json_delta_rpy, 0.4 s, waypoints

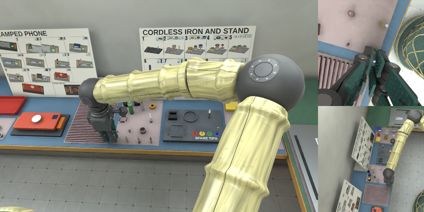R 493 236 35, -1 1 -100, -89 -45 0, 6. Camera 181 -227 755, 54 39 -74, 52 -85 -7

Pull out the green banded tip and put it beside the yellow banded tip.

{"arm": {"position": {"x": 0.0, "y": 0.1, "z": -0.4}, "grip": 0.18}}
